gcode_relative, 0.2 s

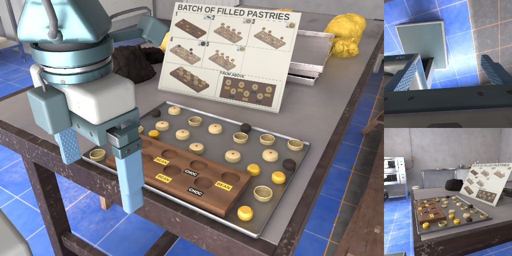R 232 -255 244, 0 0 -100, 0 -100 0, 110. Base. Camera 92 -526 477, 63 58 -52, 67 -74 0

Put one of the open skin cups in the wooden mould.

G91 G1 X-0.3 Y-0.6 Z-0.3
M100 (base) 28.9 -1.0 -4.2
